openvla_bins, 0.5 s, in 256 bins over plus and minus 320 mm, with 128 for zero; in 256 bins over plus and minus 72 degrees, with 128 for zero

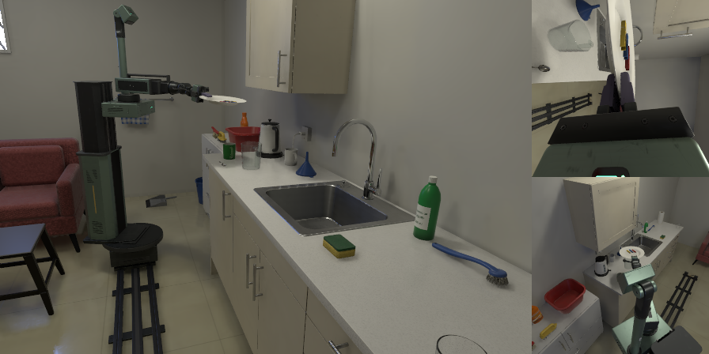R -335 -466 2068, 84 38 -39, 22 -90 -38, 6. Base. Camera 1441, 3 -96 -28

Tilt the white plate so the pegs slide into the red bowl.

128 128 128 128 128 128 0 117 153 128
